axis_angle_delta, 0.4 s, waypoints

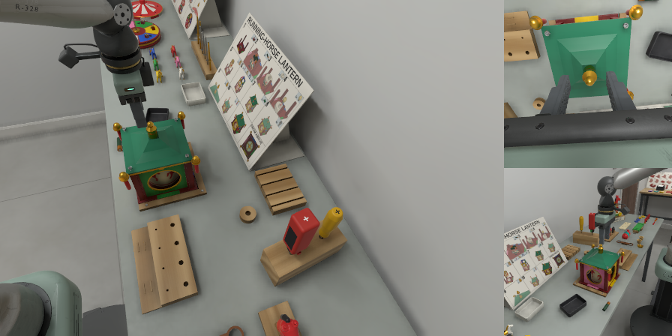R 339 -323 241, 0 0 -100, 100 0 0, 46. Base. Camera -187 -355 684, 55 -27 -79, -35 -93 8

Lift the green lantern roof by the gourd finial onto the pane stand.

position: 0.0 -1.5 -4.7
